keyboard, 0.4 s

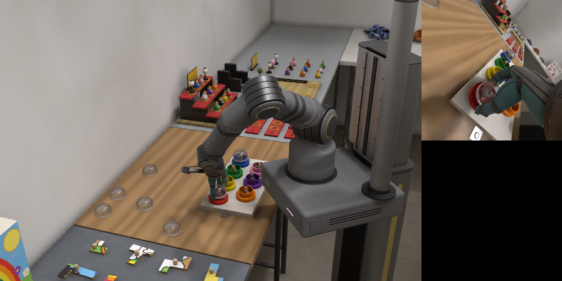R -10 885 1338, 0 100 0, 31 0 95, 59, tips 13 3 105, 18 74 106, 3 74 105. Base. Camera 936, -2 46 89, 100 3 0

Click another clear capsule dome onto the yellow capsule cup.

> a9 r34 s8 q1 z18 thumb 0 -3 0 index 0 3 0 middle 0 3 0
